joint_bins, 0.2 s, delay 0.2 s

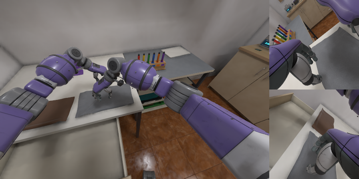R joints 87 -1 -69 67 83 -71 -47, 469 173 901, -1 0 -100, -24 97 1, 40, tips 15 20 124, 21 74 125, 4 74 125, -12 75 122. L joints 82 34 -44 58 85 -78 -67, 612 211 901, 5 2 -100, -24 97 1, 40, tips 15 -19 124, 24 -75 125, 6 -75 125, -10 -40 66. Torso joints 445. Base. Head 0 49. Camera 162 -2 1326, 66 0 -75, 0 -100 0

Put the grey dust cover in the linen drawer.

128 128 128 129 128 128 129 105 128 128 128 128 128 128 128 128 128 128 128 128 127 129 128 129 128 128 128 107 128 128 128 128 128 128 128 128 128 128 128 128 128 127 128 128 128 128
